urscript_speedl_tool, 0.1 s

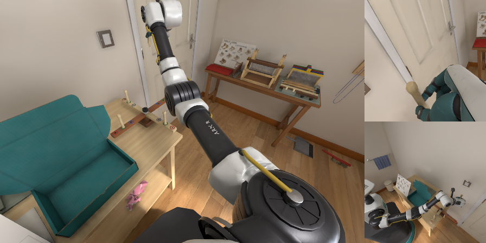R -154 162 755, -76 57 31, 38 0 93, 1, tips 16 36 124, 16 59 125, 7 45 63, -10 43 56, -22 42 51. Base. Head -40 42. Camera 622, 2 70 71, 100 -3 0

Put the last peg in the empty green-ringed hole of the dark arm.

speedl(in_tool([-0.171, 0.012, 0.059, 0.05, 0.01, -0.04]), a=5)
rq_move(255)
set_thumb([0.000, 0.000, 0.000])
set_index([0.000, 0.000, 0.000])
set_middle([0.000, 0.000, 0.000])
set_ring([0.000, 0.000, 0.000])
set_little([0.000, 0.000, 0.000])
set_base([0.000, 0.000, 0.00])
set_head([0.00, 0.00])
